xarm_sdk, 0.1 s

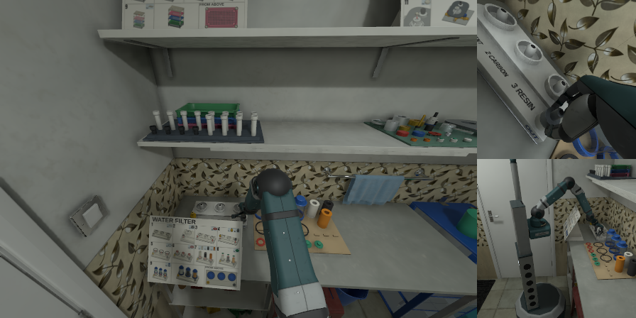R 642 -51 67, 0 0 -100, 99 -11 0, 17, tips 9 24 124, 17 67 125, 7 45 70. Base. Camera 27 148 847, 83 -23 -50, -27 -96 0
arm.set_servo_cartesian([642.0, -51.4, 66.9, -179.9, 0.0, 83.4])
arm.set_gripper_position(148)
arm.move_thumb(8.5, 24.5, 124.1)
arm.move_index(17.3, 67.3, 125.3)
arm.move_middle(6.6, 45.0, 69.5)
base.move(0.0, 0.0, 0.0)

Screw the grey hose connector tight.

arm.set_servo_cartesian([641.6, -51.9, 67.8, -180.0, -0.1, 83.2])
arm.set_gripper_position(162)
arm.move_thumb(14.9, 22.5, 124.2)
arm.move_index(14.9, 70.8, 125.3)
arm.move_middle(6.6, 45.0, 69.6)
base.move(0.2, 0.0, 0.0)
